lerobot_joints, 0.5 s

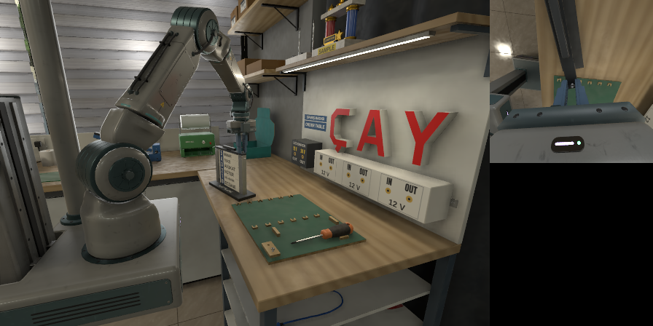R joints -33 33 21 89 -13 61 134, 431 410 1090, 0 0 -100, 97 23 0, 14. Torso joints 606. Base. Camera 192 -513 1285, 25 93 -25, 96 -27 -2
{"j1.pos": -33.4, "j2.pos": 33.3, "j3.pos": 20.9, "j4.pos": 88.7, "j5.pos": -13.0, "j6.pos": 60.5, "j7.pos": 134.1, "grip.pos": 12, "t1.pos": 606.1, "forward.pos": 0.0, "left.pos": 0.0, "turn_left.pos": 0.0}

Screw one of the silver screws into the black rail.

{"j1.pos": -23.4, "j2.pos": 36.7, "j3.pos": 36.2, "j4.pos": 88.3, "j5.pos": -23.3, "j6.pos": 63.1, "j7.pos": 76.8, "grip.pos": 12, "t1.pos": 606.5, "forward.pos": 0.0, "left.pos": 0.0, "turn_left.pos": 0.0}
